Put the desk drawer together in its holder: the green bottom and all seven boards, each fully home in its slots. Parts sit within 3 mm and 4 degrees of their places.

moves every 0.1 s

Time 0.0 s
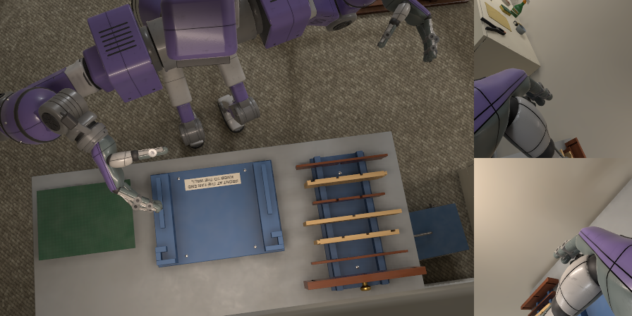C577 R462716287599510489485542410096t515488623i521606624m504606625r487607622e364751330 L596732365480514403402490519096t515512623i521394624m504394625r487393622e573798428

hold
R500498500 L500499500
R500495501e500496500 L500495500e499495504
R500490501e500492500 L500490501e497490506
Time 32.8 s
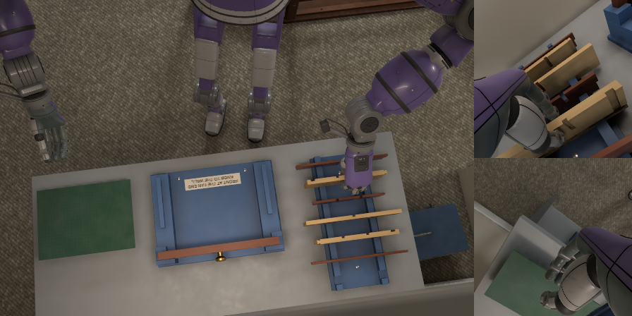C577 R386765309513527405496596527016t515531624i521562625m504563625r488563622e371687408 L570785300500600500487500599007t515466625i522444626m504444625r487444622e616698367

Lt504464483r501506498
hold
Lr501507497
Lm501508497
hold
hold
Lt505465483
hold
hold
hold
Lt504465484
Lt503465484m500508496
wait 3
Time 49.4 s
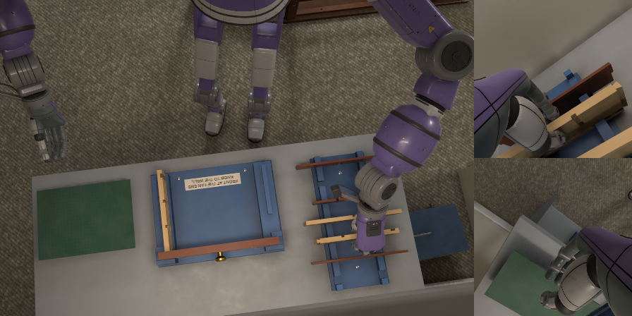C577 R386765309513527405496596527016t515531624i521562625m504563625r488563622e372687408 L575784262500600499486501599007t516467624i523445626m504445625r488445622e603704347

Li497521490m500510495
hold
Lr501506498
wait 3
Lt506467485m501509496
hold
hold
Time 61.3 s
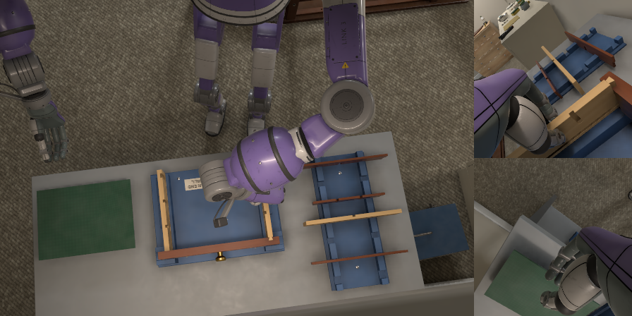C577 R386765309513527405496596527016t515531624i521562625m504563625r488563622e372687408 L518770284501600501400501498006t515466624i520445626m503446625r488447621e551694316

L500512500
L501509500
L501506500
L501503500500501500500
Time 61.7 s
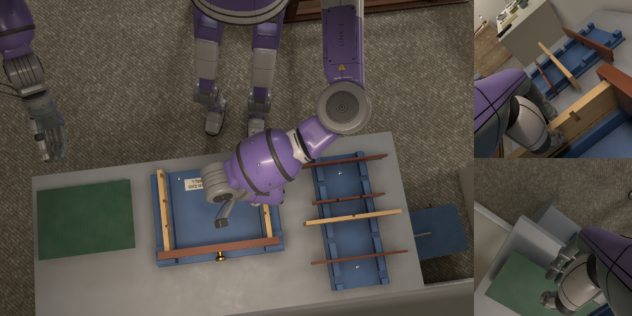C577 R386765309513527405496596527016t515531624i521562625m504563625r488563622e372687408 L518775284501600501400501498006t515466624i520445626m503446625r488447621e550697317

L500502500
hold
hold
R502505499 Lt502483494i500511496m500504498r500502499
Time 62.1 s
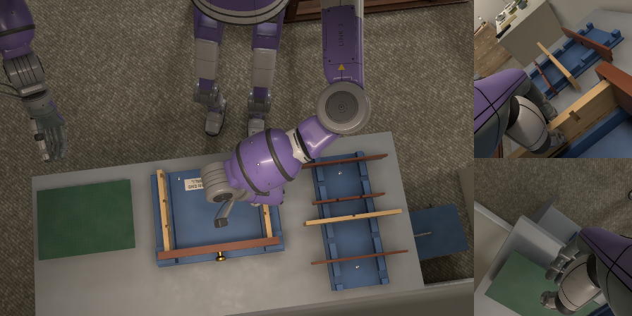C577 R386765309513527405496596527016t515531624i521562625m504563625r488563622e372687408 L518775284501600501400501499006t515466624i520445626m503446625r488447621e550697317

R505510498 Lt499500500i500501500m500501500r500501500
R509517496 Lt500501500i500499500m500499500r500499500
R513524494 Lt500501500i500498500m500498500r500498500
R515531492 Lt500501500i500498500m500497500r500497500
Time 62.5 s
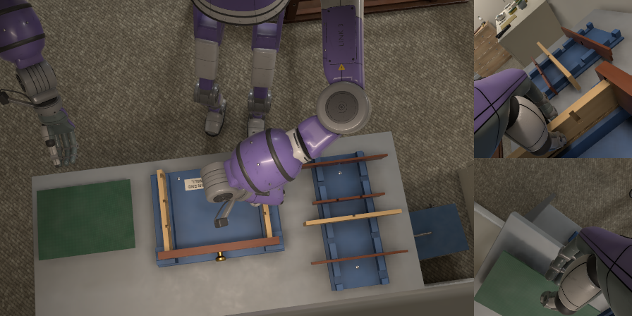C577 R390774307513527405496596527016t515531624i521562625m504563625r488563622e372692404 L518775284501600501400501499011t515469625i520442626m503444625r488446621e550697317

R516535490 L500500500t500502500i500497500m500497500r500497500
R514532489 L500498500t500507499i500491499m500491500r500491500
R510525489 L501494500t500507500i501491499m501490500r500491500
R506518491 L501486500t500504500r500491500
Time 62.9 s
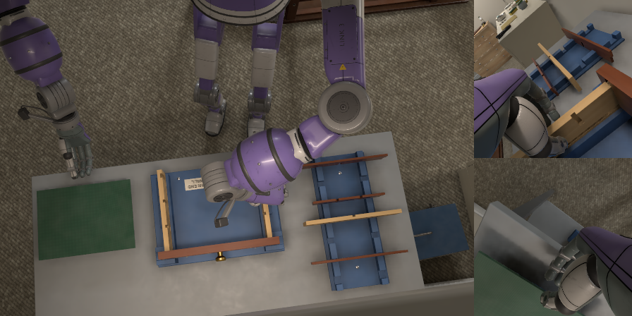C577 R396787302513527405496596527016t515531624i521562625m504563625r488563622e376704397 L518773284501600501400501499026t515475624i520434625m504434625r488436621e551696317

R504510493 L501478500499501500500t499500500
R502505496 L505474500498504499500t500499500r500497500
L511475499497508497500t500499500e514480498
L518480498495514495500
